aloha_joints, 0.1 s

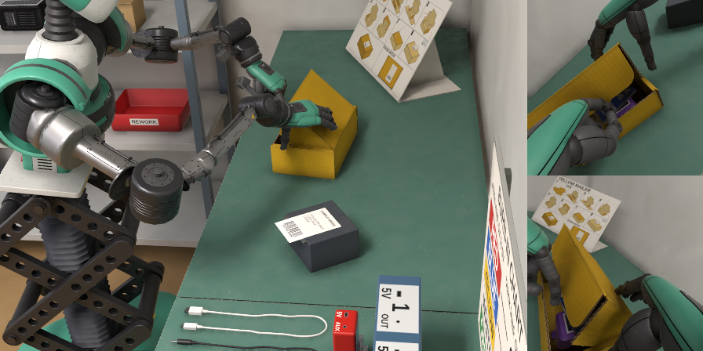R joints 75 35 -73 100 51 -43 45, 572 48 111, 7 40 -91, 85 45 27, 96, tips 15 -13 123, 21 101 126, 4 106 125, -12 107 122, -28 105 102. L joints 44 53 -33 121 58 -82 26, 479 169 99, -14 -4 -99, -92 38 11, 0, tips 33 -78 94, 28 -108 122, 5 -40 64, -10 -38 59, -22 -37 55. Torso joints 202. Base. Camera 581 -1538 982, -6 85 -53, 100 2 -8
[0.775, 0.920, -0.568, 2.118, 1.018, -1.424, 0.460, 0.00, 0.033, -0.078, 0.094, 0.028, -0.108, 0.122, 0.005, -0.040, 0.064, -0.010, -0.038, 0.059, -0.022, -0.037, 0.055, 1.303, 0.607, -1.267, 1.754, 0.893, -0.745, 0.782, 1.00, 0.015, -0.013, 0.123, 0.021, 0.101, 0.126, 0.004, 0.106, 0.125, -0.012, 0.107, 0.122, -0.028, 0.105, 0.102, 0.202, 0.000, 0.000, 0.000]

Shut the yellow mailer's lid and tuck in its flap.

[0.759, 0.933, -0.552, 2.136, 1.010, -1.400, 0.472, 0.00, 0.033, -0.078, 0.095, 0.028, -0.112, 0.120, 0.005, -0.040, 0.065, -0.010, -0.038, 0.059, -0.022, -0.037, 0.055, 1.297, 0.606, -1.272, 1.768, 0.887, -0.754, 0.788, 1.00, 0.015, -0.013, 0.123, 0.023, 0.100, 0.126, 0.004, 0.106, 0.125, -0.012, 0.107, 0.122, -0.028, 0.105, 0.102, 0.202, 0.000, 0.000, 0.000]
